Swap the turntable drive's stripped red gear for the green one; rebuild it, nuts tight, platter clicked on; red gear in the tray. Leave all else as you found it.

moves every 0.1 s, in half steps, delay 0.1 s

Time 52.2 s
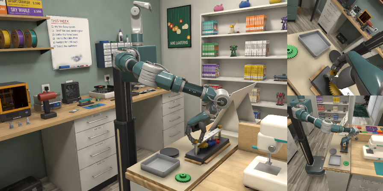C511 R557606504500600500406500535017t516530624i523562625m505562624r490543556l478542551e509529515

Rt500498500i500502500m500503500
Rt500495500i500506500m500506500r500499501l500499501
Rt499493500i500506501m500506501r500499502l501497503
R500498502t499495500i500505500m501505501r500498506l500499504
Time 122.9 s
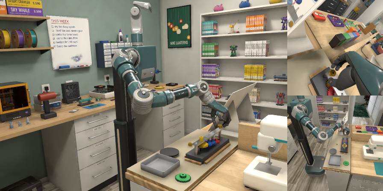C511 R599605551500600500596500471020t515529625i524563626m506564626r490541566l478540559e498563525

Rt500506500i500495500m500495500
Rt501504498i499497499m500500499
R501502504500498502500t501509497i499496498m500498498r500500497l501500498
R501502504500486502500t501509497i499496498m500498498
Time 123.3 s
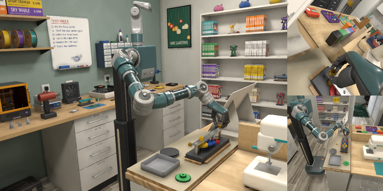C511 R599605551500600500595500467015t515531624i524562626m506561625r490541565l478540559e499564525

R500500502500468500500t501510497i499494498m500497499r500500497l501501497
R498500502500440500500t501509498r500500497
R499500504500416500500l501500498e491456467
R498500502502408500500t501510497i499493498m500497499r500500497l500500498
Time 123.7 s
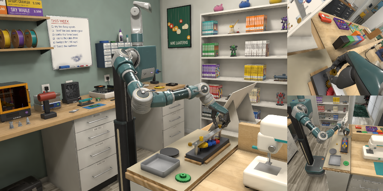C511 R599606551499600499600501508014t515532624i524562625m506560624r490541562l479540556e497558521

R498500502502412500500t501511497m500496499l500500498
R498500502502414500500t501512497i499492498r500500497l500500498
R501500504502412500500l500501498
R501500504502408500500t500511497r500501497l500501498
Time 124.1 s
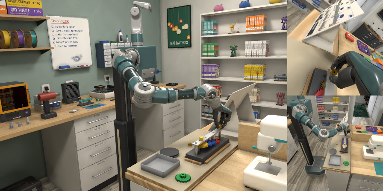C511 R599606550499600499575501566013t516533624i524561626m506560625r490540559l479540553e502553520

R499500504502404500500l500501498
R499500504502398500500
R499500504500394500500
R499500504500394500500r500501499e606456568
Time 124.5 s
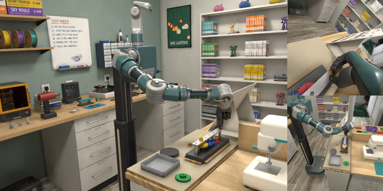C511 R599606550500600500512500599013t516533624i524561626m506560625r490541557l478541551e519550529

R499500504500394500500
R499500504500396500500
R497500505500408500500e589458605
R496500503498420498500
